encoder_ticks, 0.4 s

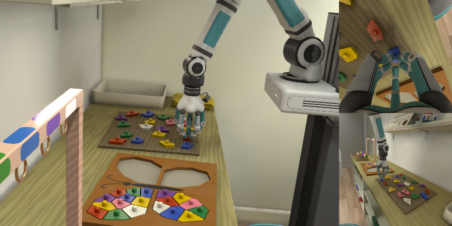R joints -16 31 125 -1 25 -72, 462 112 824, 0 -1 -100, 4 100 -1, 22, tips 0 -19 146, 18 -6 147, 11 15 147, -11 15 147, -18 -6 146. Torso joints 677. Base. Camera 493 1521 1313, 3 -96 -28, -100 -5 7
1871,2396,3470,2042,2327,1232,22,0,-19,146,18,-6,147,11,15,147,-11,15,147,-18,-6,146,677,0,0,2048

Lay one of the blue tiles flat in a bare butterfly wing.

1873,2437,3460,2059,2294,1219,23,0,-20,147,18,-6,147,11,16,147,-11,16,147,-18,-5,146,677,0,0,2048
